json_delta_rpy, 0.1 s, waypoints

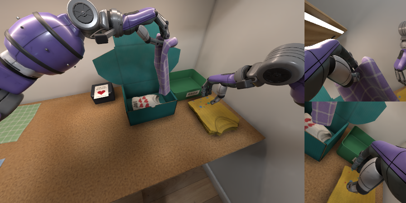R 499 -242 163, 1 1 -100, 95 33 2, 32, tips 15 24 124, 21 70 125, 4 71 125, -13 71 122. L 572 -37 357, 22 -67 -71, -22 67 -71, 0, tips 15 -43 122, 21 -58 125, 4 -58 125, -12 -54 122. Base. Head 0 46. Camera 186 0 464, 70 0 -72, 0 -100 0

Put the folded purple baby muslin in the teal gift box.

{"right": {"position": {"x": 0.0, "y": 0.1, "z": 0.2}, "rotation": {"roll": -0.1, "pitch": 0.0, "yaw": -0.9}, "thumb": {"thumb_x": 0.2, "thumb_y": 0.1, "thumb_z": -0.1}, "index": {"index_x": -0.1, "index_y": -0.7, "index_z": -0.1}, "middle": {"middle_x": 0.0, "middle_y": -0.8, "middle_z": -0.1}}, "left": {"position": {"x": 13.3, "y": 0.8, "z": -19.2}, "thumb": {"thumb_x": 1.0, "thumb_y": -5.7, "thumb_z": -2.0}, "index": {"index_x": -0.4, "index_y": 6.3, "index_z": -2.1}, "middle": {"middle_x": -0.7, "middle_y": 2.4, "middle_z": -1.3}, "ring": {"ring_x": 0.0, "ring_y": 0.1, "ring_z": 0.0}}, "base": {"forward": -0.9, "left": 0.4, "turn_left": 0.0}, "head": {"pan": 0.0, "tilt": 0.1}}
